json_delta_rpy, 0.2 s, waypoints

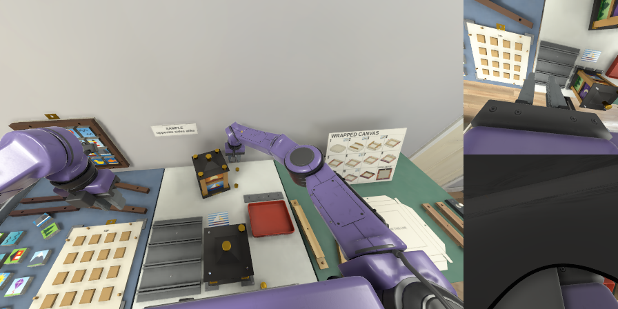R 667 -83 68, 12 0 -99, -2 -100 0, 34. L 350 291 302, 0 0 -100, 1 -100 0, 26. Base. Camera 129 -8 704, 67 -8 -74, -11 -99 0

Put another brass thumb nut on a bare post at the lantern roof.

{"right": {"position": {"x": 1.8, "y": 0.0, "z": -4.5}, "rotation": {"roll": 0.0, "pitch": -0.4, "yaw": 0.3}}, "left": {"position": {"x": -0.5, "y": -0.7, "z": 0.3}}}
